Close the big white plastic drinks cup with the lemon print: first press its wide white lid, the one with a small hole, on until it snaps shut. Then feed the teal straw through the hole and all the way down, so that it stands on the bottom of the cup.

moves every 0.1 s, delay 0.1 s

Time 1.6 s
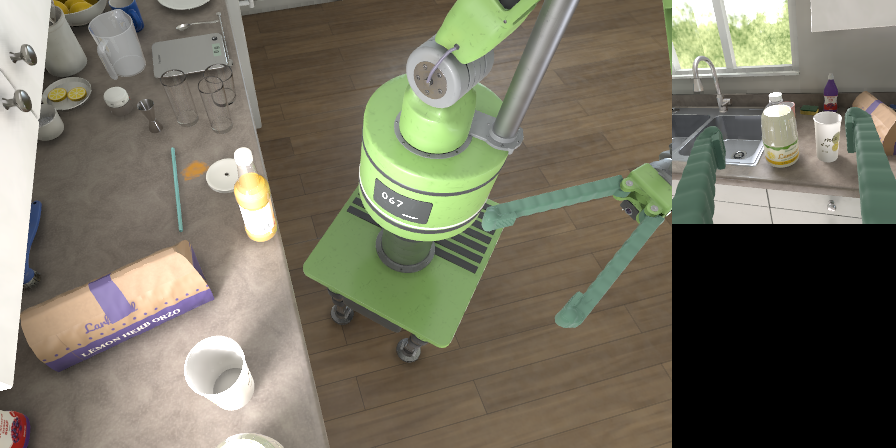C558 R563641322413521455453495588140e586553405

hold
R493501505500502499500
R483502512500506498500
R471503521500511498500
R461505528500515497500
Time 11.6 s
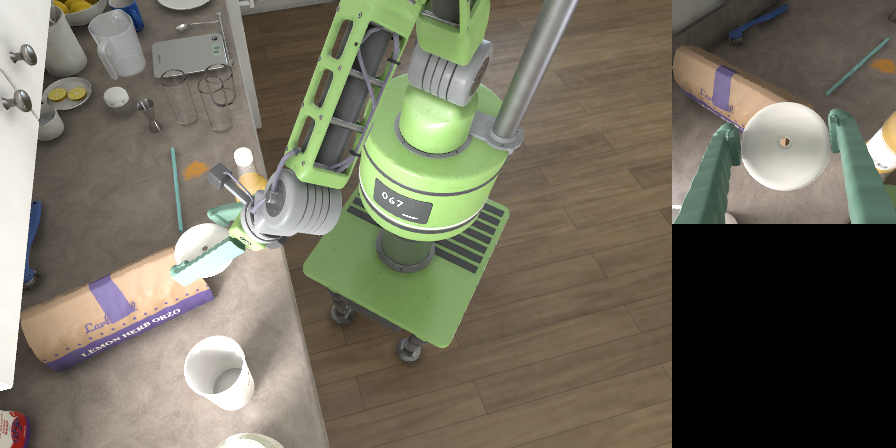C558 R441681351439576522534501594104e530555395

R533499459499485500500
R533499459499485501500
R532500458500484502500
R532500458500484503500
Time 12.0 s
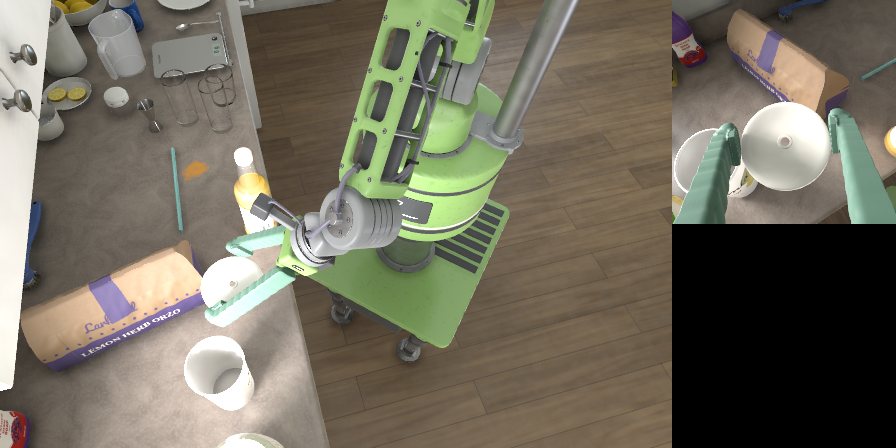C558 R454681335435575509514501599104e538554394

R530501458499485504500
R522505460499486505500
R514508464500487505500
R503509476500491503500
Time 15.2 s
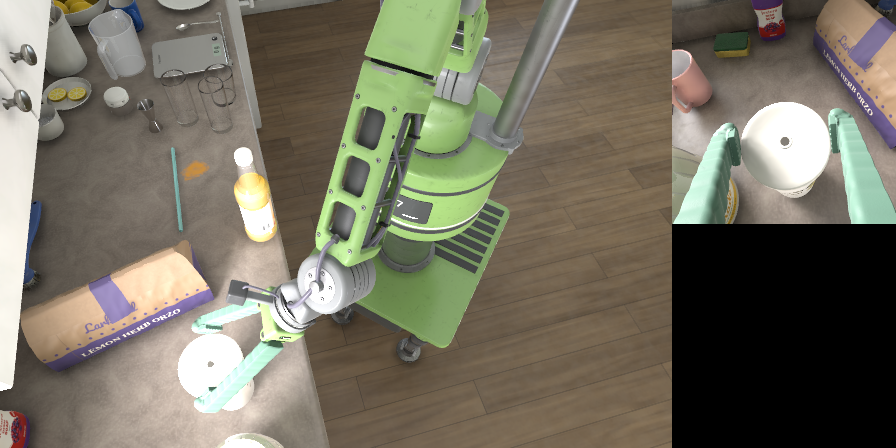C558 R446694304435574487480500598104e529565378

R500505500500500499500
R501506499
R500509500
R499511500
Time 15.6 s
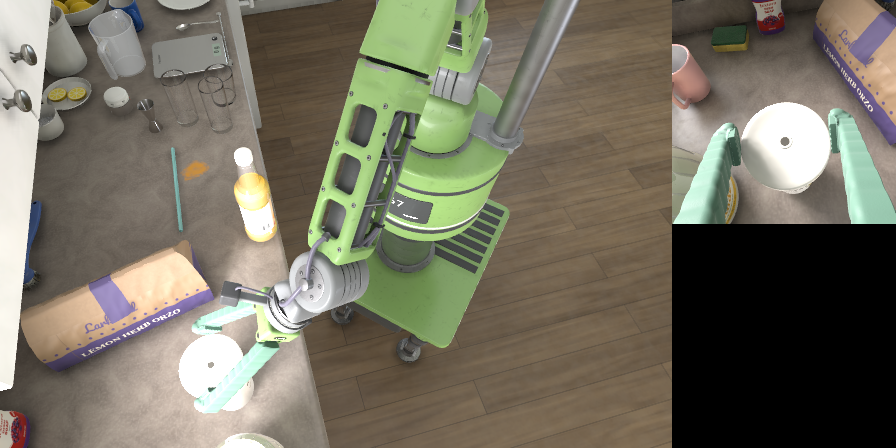C558 R446695304437576487480500598104e528565378

R498513500
R498515500
R497517500
R497517500
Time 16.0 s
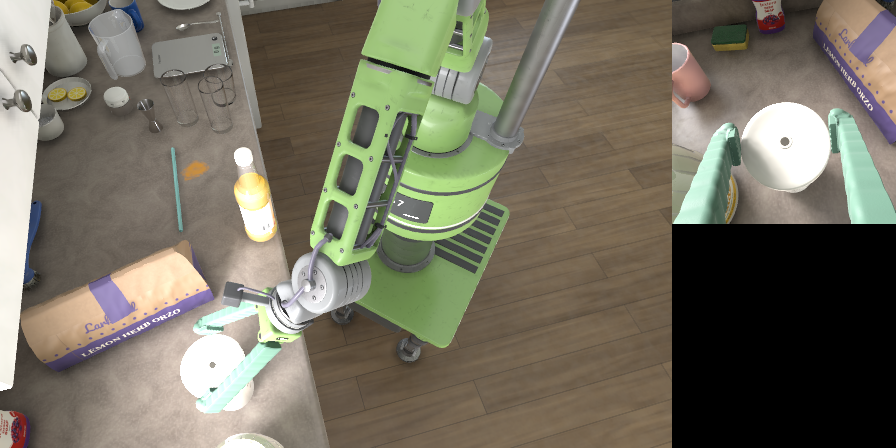C558 R447695304437576487480500598104e528565377

hold
hold
hold
hold
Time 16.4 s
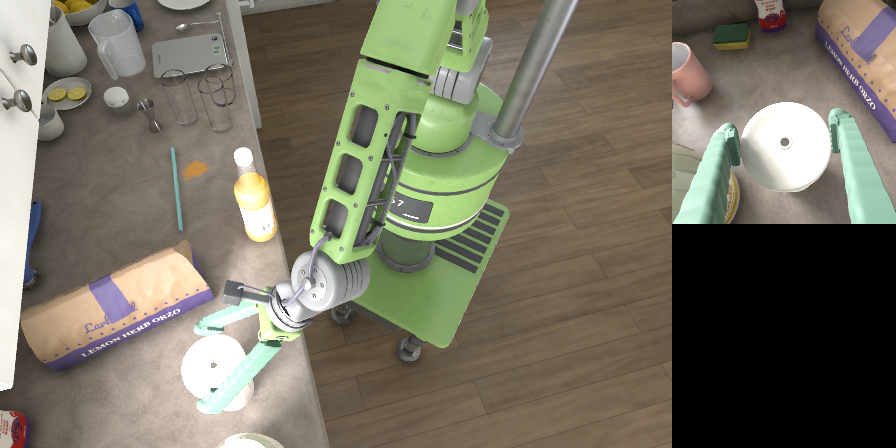C558 R447696304437576486480501598105e528565377

hold
R497506501
R497500501500500500519
R498499501500500500500
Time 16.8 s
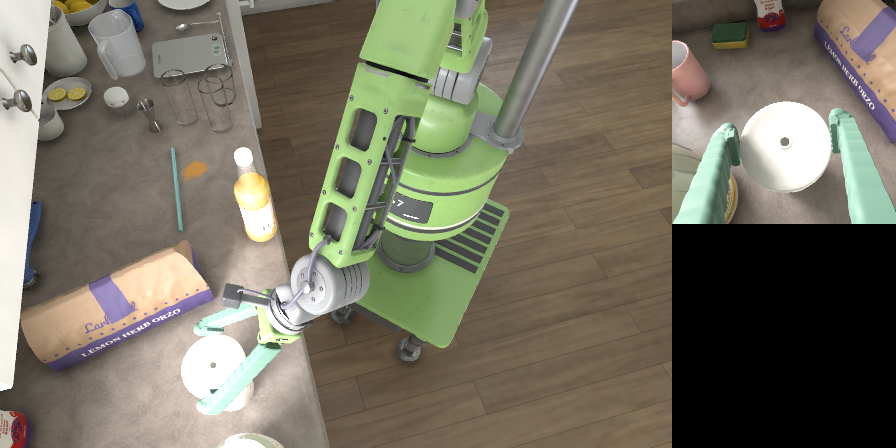C558 R447696304437576487480500598105e528566377

R499499500
hold
hold
hold
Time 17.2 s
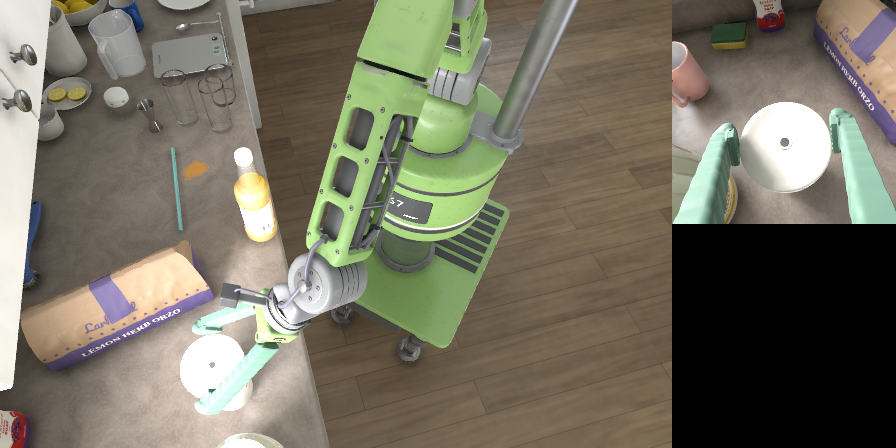C558 R446696304437577487480500598109e528566377

hold
hold
hold
hold
R500489500
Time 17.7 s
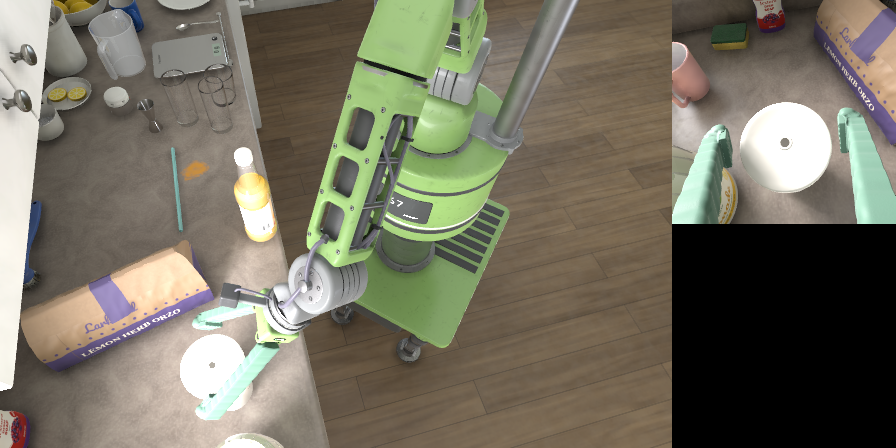C558 R446696304437576487480500598125e528565377

R499478502500501500500
R495472512499504498500
R490471523499507496460
R485479537498510494460
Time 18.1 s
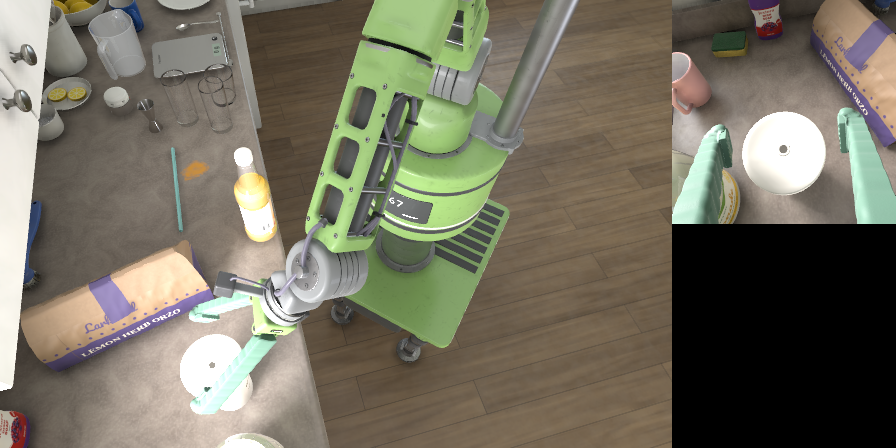C558 R445688306437577488483501598125e529562382

R482489547497513492460
R480497551497515492500
R480502551498515492460
R480504551498515493460
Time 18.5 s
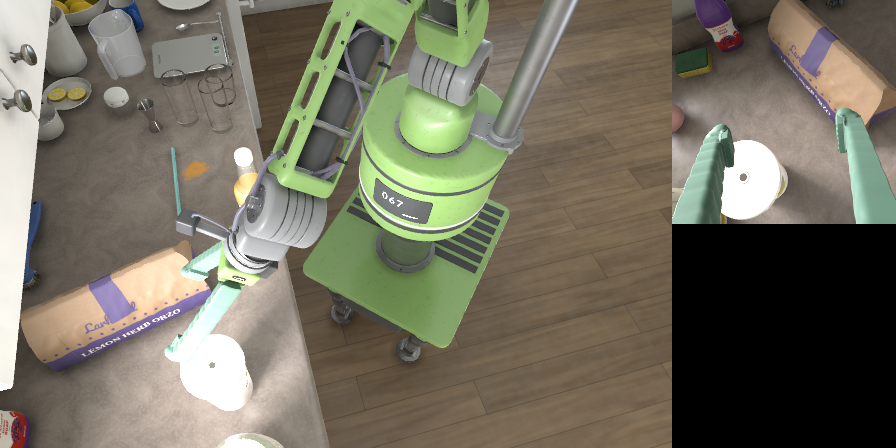C558 R438682325445583495501507600117e527556394

R480505551498515494460
R481506551498515494460
R481507551498515494460
R481508551498515494460
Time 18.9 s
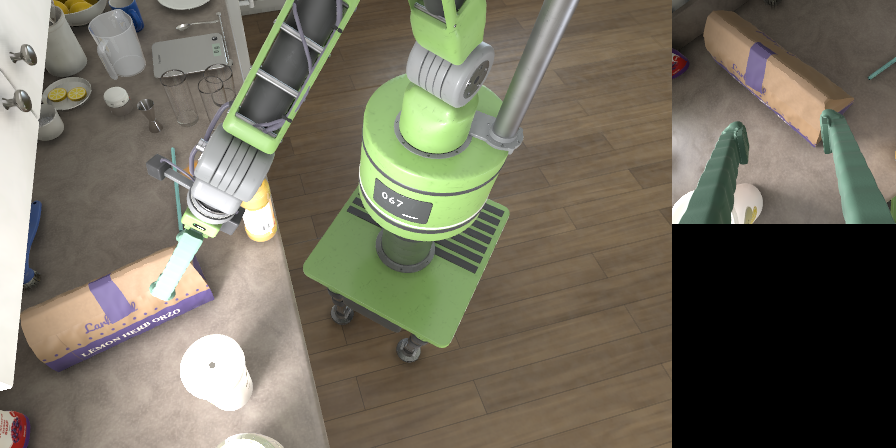C558 R429684347453588502524510597082e522555402

R482509551498515495468
R482510551498515495500
R482511551498515495500
R482512551498515495500
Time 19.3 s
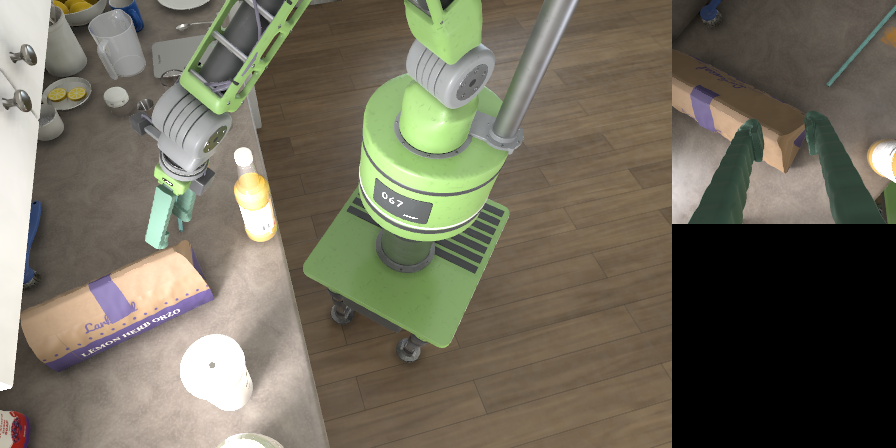C558 R421688370463593508546511588046e516555408

R482513550497514495500
R482513549497514495500
R483514550498515495500
R483516550498515494500
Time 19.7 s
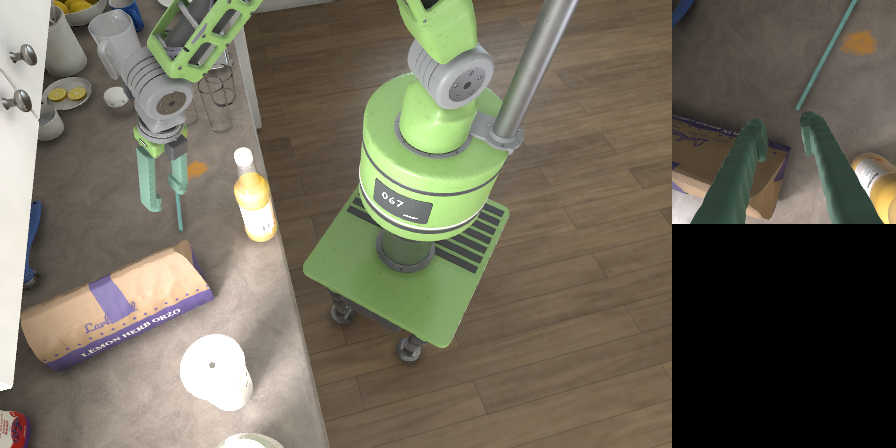C558 R413693392473596509565511575041e507558415

R483517549497515494500
R483518549497514495500
R484520548497514495500
R485521547497514495500
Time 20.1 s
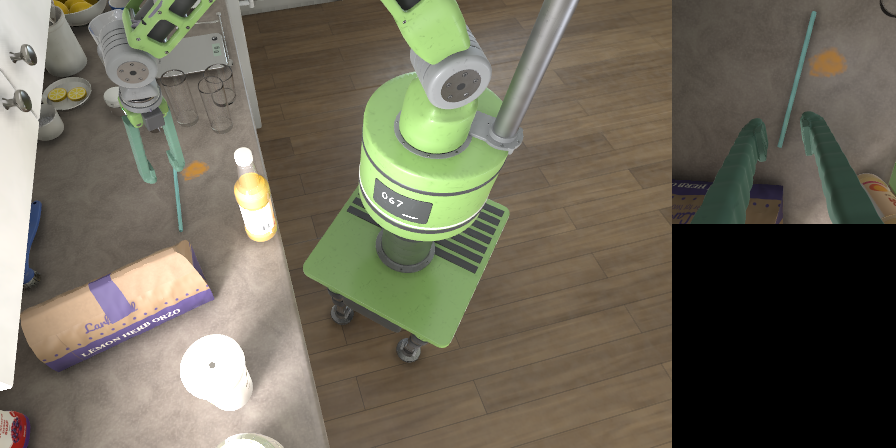C558 R405701414485598509581507558041e495564423

R484523547496514495500
R484525545496514495500
R485527543496513496500
R487531536496511497500
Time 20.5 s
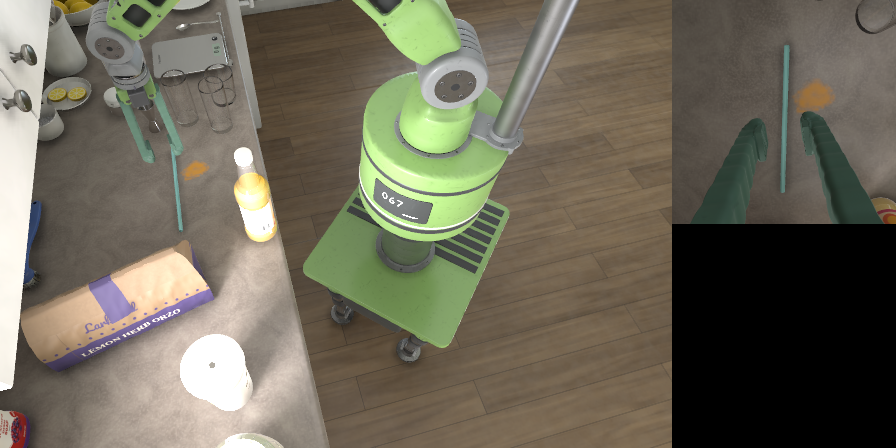C558 R398711435496600504592502539041e481574433

R490533529497509498500
R494527517499505499500
R497518506500502500500
R500508501
